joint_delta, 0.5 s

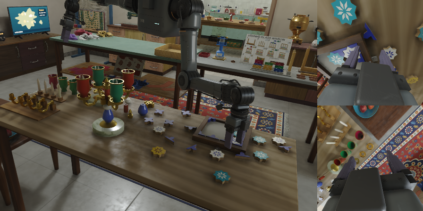R joints 112 92 -104 121 -82 -7 130, 405 -474 296, 31 -3 -95, -19 -98 -3, 94. L joints 5 8 81 95 -15 -102 20, 149 679 55, 1 4 -100, 100 -6 1, 62. Torso joints 454. Base. Camera 953 1133 605, -59 -69 -42, -78 63 6

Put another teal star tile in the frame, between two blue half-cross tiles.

L566645365280484536480507 B500500500
